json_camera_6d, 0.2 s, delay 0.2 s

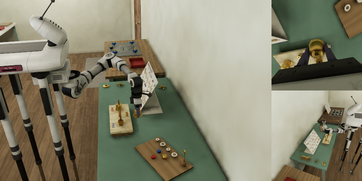R 11 144 1613, 3 88 47, 13 46 -88, 47. Base. Camera 1027, -3 -88 -47
{"arm": {"position": [0.011, 0.144, 1.613], "rotation": [0.990, -0.094, 0.103, 0.135, 0.462, -0.877], "gripper": 0.047}, "base": [0.000, 0.000, 0.000]}

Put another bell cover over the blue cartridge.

{"arm": {"position": [-0.083, 0.120, 1.597], "rotation": [0.990, -0.088, 0.106, 0.135, 0.461, -0.877], "gripper": 0.036}, "base": [0.000, 0.000, 0.000]}
